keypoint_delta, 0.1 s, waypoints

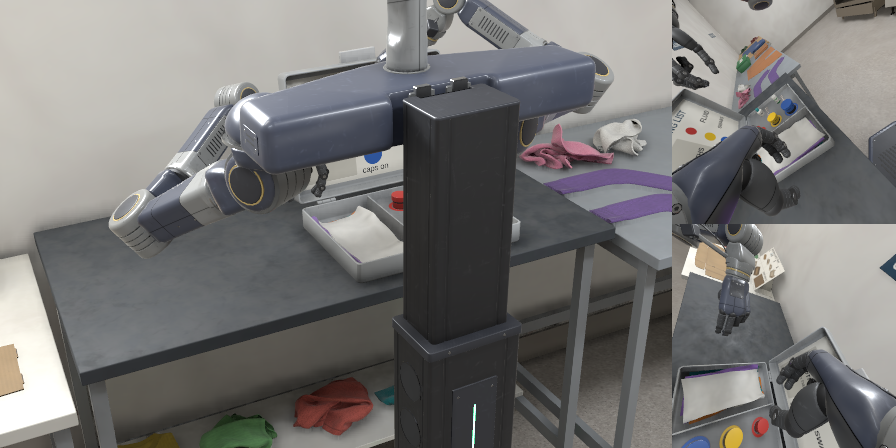R 103 591 1749, 0 100 0, -97 0 26, 31, tips 15 24 124, 24 70 125, 6 70 125, -10 40 66, -22 39 59. L -91 731 1596, 1 100 1, -90 1 -43, 41, tips 15 -19 124, 24 -75 126, 6 -75 125, -10 -41 66, -22 -39 59. Base. Camera 924, -2 45 89, 100 3 0

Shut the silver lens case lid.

R494477530493500495506500503t500503500i500498500m500499500r501500500l501500500 L486500489503498499494500495t500500500i500501500m500501500r500500500l501500500 B500500500
